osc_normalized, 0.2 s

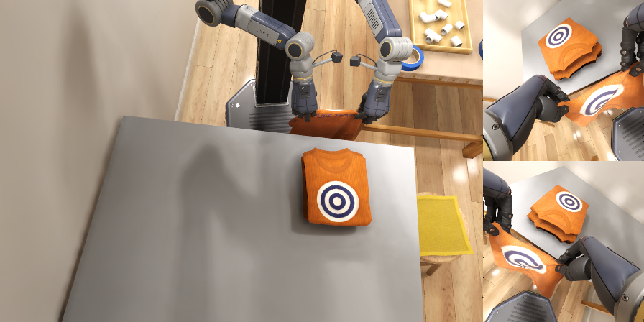R 348 43 871, -9 22 -97, 99 -7 -11, 0, tips 19 40 125, 22 55 127, 4 54 124, -12 46 122, -28 49 109. L 368 201 870, -16 -11 -98, -98 13 14, 0, tips 12 -40 123, 22 -55 127, 1 -56 126, -12 -47 122, -28 -49 109. Base. Camera 931 -215 1890, -39 2 -92, 7 100 -1

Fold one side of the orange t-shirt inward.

[0.000, 0.000, 0.000, 0.000, 0.000, 0.000, 1.00, 0.000, 0.000, 0.000, 0.000, 0.000, 0.000, 0.000, 0.000, 0.000, 0.000, 0.000, 0.000, 0.000, 0.000, 0.000, 0.000, 0.000, 0.000, 0.000, 0.000, 0.000, 1.00, 0.000, 0.000, 0.000, 0.000, 0.000, 0.000, 0.000, 0.000, 0.000, 0.000, 0.000, 0.000, 0.000, 0.000, 0.000, 0.000, 0.000, 0.000]
